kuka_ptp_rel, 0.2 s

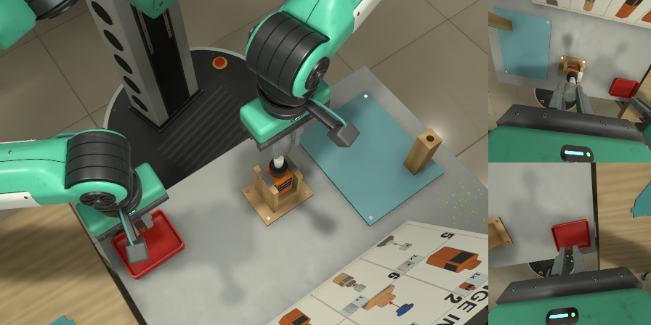R joints 124 90 -126 136 -92 88 -119, 365 -402 99, 0 1 -100, -26 -97 -1, 14. L joints 107 -7 -97 85 -72 83 -105, 473 -190 182, 0 0 -100, -26 -97 0, 24. Torso joints 561. Camera 681 -475 856, -31 30 -90, 76 65 -4

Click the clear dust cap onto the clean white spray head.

R: PTP_REL {A1 -0.01, A2 -0.06, A3 -0.01, A4 0.02, A5 0.00, A6 -0.02, A7 0.07}
R: GRIP(0.2)
L: PTP_REL {A1 -1.58, A2 -0.92, A3 -1.14, A4 -0.39, A5 -1.22, A6 -1.25, A7 0.36}
L: GRIP(0.0)
